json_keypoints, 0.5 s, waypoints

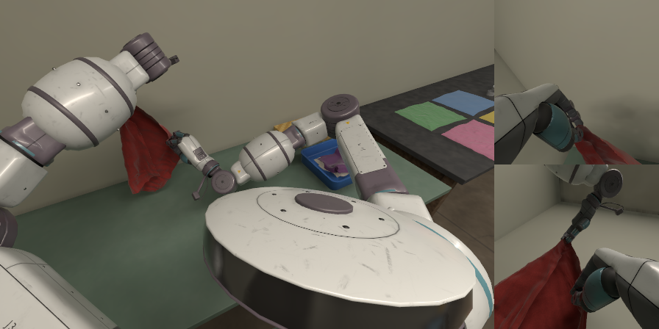R 832 -2 285, 94 27 -19, 20 1 98, 0, tips 19 51 153, 26 64 155, 6 61 154. L 871 97 475, 40 20 -89, -80 -40 -45, 0, tips 22 -50 151, 31 -70 154, 6 -69 153. Base. Camera 83 150 773, 64 -40 -65, -57 -82 -5
{"right": {"points": [718.9, -35.0, 308.4, 830.0, -2.1, 275.5, 833.9, -1.9, 295.1], "thumb": [18.6, 50.5, 153.0], "index": [26.2, 63.7, 154.9], "middle": [5.7, 60.9, 154.1]}, "left": {"points": [823.0, 72.6, 582.5, 863.3, 92.9, 470.9, 879.2, 101.0, 479.9], "thumb": [22.5, -50.0, 151.2], "index": [30.8, -69.7, 154.2], "middle": [6.5, -69.2, 153.1]}, "base": [0.0, 0.0, 0.000]}

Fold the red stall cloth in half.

{"right": {"points": [704.0, -89.7, 352.6, 802.6, -51.6, 294.9, 811.0, -51.0, 313.0], "thumb": [24.8, 77.5, 142.3], "index": [28.9, 43.4, 146.2], "middle": [6.6, 53.1, 150.1]}, "left": {"points": [797.9, 80.5, 562.6, 842.8, 93.8, 451.6, 859.7, 98.9, 460.9], "thumb": [23.9, -69.0, 143.5], "index": [29.0, -55.7, 148.5], "middle": [6.7, -63.6, 150.4]}, "base": [-0.1, -0.1, 0.000]}
